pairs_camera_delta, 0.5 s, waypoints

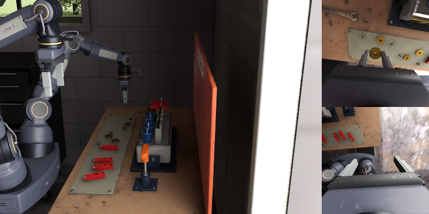R -320 -61 1145, 0 95 31, -4 31 -95, 110. L -189 -38 2027, 1 95 32, 2 32 -95, 36. Base. Camera 738, -1 -95 -32

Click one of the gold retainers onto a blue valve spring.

R: position x=+0 y=+0 z=+0 rotation rx=+0.1 ry=+0.0 rz=-0.1 | L: position x=+90 y=-4 z=-180 rotation rx=-0.3 ry=-6.6 rz=-2.1 grip=-10 | base forward=+0 left=+0 turn_left=+0.0
